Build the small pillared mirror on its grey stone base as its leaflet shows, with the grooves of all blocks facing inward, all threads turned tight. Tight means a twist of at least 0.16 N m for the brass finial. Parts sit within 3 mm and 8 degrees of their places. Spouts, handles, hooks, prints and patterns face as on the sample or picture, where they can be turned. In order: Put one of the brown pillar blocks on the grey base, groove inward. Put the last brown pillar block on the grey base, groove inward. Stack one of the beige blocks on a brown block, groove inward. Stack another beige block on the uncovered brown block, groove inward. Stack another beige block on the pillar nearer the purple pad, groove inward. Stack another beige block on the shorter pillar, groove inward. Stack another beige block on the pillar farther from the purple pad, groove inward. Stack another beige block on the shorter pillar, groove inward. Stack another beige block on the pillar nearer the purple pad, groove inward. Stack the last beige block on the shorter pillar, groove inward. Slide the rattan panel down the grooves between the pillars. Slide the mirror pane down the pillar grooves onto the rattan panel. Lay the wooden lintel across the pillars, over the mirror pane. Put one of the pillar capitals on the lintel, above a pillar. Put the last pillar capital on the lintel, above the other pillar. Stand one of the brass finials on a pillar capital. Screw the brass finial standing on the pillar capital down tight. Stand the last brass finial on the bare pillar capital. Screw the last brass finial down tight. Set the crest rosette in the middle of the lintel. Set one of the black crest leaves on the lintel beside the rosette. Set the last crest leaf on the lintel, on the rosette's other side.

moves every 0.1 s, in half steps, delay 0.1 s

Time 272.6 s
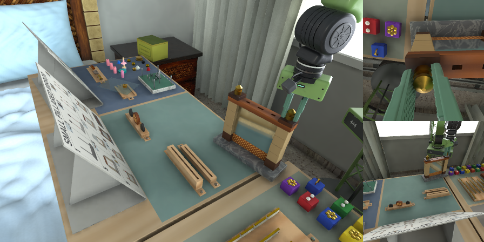C536 R585594383500600501427500569022e656443408

R500500500500554502500
R500500500500532500500
R500500500500514500500
hold
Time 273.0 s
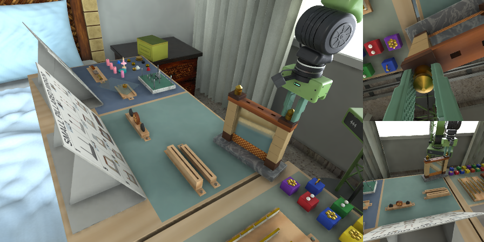C536 R585595383500600501449499586022e656443408

hold
R500500500500498500510
hold
hold
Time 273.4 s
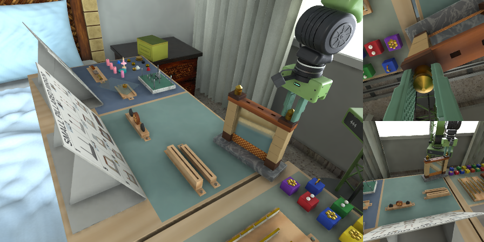C536 R585595383500600501448499586029e656443408

hold
R500500500500498500500
R500500500500486500500
R500498500500468500500
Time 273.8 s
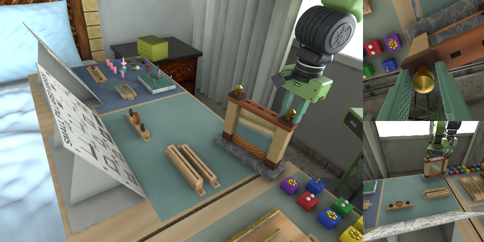C536 R585595383500600500447499584032e656443408

R500498500500444500500
R500500500500428500500
R500500500500420500500
R500500500500418500500
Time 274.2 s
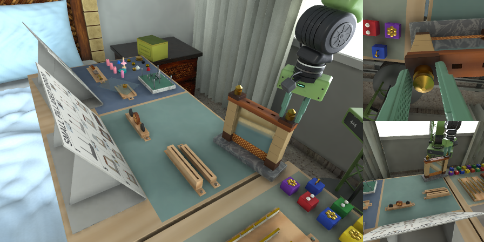C536 R585594383499600500411499546032e656443408

R500500500500420500500
R500500500500420500500
R500500500500418500500
R500500500502418500500
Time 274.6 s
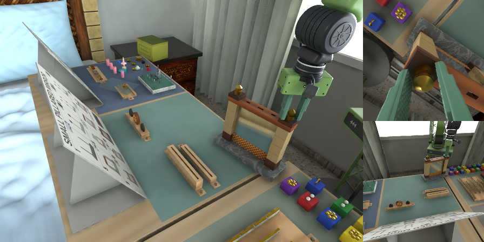C536 R585594383499600500401499485032e656443408

R500500500502420500500
R500500500500420498500
R500500502500418498500
R500500500500418500500
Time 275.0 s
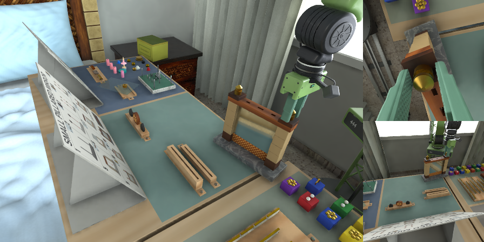C536 R585594384500600500428500430032e656443408

R502500500500418500500
R500500500500420500500
R498500500500420500500
R500500500500418500500
